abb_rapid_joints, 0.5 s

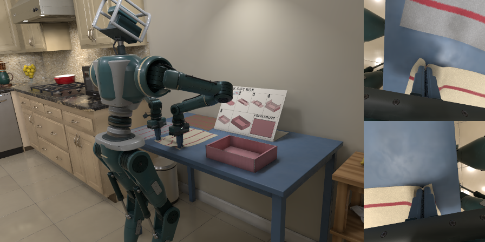R joints 71 35 -117 126 54 -71 11, 258 -113 817, 0 0 -100, -100 0 0, 3. L joints 75 29 -119 122 57 -68 14, 268 90 816, 0 0 -100, 100 -1 0, 3. Torso joints 454. Base. Camera -717 -1188 1374, 65 70 -28, 72 -69 -7
T_ROB_R: MoveAbsJ [70.8,34.5,-116.7,125.6,53.7,-71.4,11.1], vmax, fine, tool0;
T_ROB_R: g_MoveTo 2.8;
T_ROB_L: MoveAbsJ [74.6,28.6,-119.4,122.4,56.6,-68.1,13.6], vmax, fine, tool0;
T_ROB_L: g_MoveTo 2.6;
Set_torso [453.6];
Set_base [0.0,0.0,0.0];

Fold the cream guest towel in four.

T_ROB_R: MoveAbsJ [76.1,37.0,-113.1,126.4,62.6,-72.5,5.7], vmax, fine, tool0;
T_ROB_R: g_MoveTo 5.9;
T_ROB_L: MoveAbsJ [79.9,30.5,-115.7,122.7,66.3,-69.7,7.9], vmax, fine, tool0;
T_ROB_L: g_MoveTo 0.0;
Set_base [0.0,-0.1,0.0];
